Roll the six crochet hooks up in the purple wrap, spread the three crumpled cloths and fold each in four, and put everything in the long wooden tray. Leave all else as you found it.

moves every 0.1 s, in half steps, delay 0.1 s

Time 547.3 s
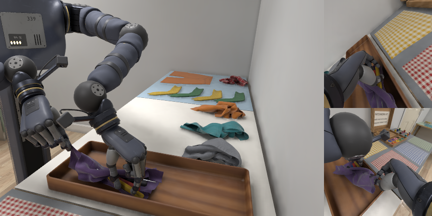C520 R445573377546588510523499403000t515541623i517553624m507545563r490542556l478542551e344548366 L482591363498600491407502538014t515474624i515432626m506456575r490459566l479461560e477515451

L500514500
L501516502i500501500e496502495
L501518502
L500514500
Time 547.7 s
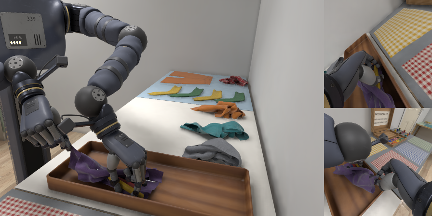C520 R445573377546588510523499403000t515541623i517553624m507545563r490542556l478542551e344548366 L482594363498600491408502538014t515474624i516433626m506456575r490459566l479461560e476516450

Lt500500501
hold
Lt500499500i500501500
Lt500495499i500506499m500500499l500500499
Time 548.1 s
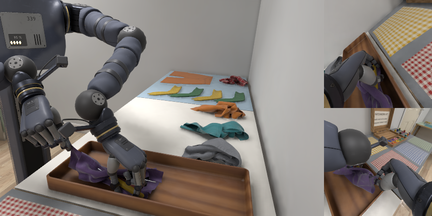C520 R445573377546588510523499403000t515541623i517553624m507545563r490542556l478542551e344548366 L482595363498600491408502538014t515474625i516433626m506456575r490459566l479461560e476516450

Lt501490498i501510498m500500497r500500497l500500497
Lt500493498l501500497
Lt500495499m500500497
Lt500497499i500503499m500500497r500500497l501499497
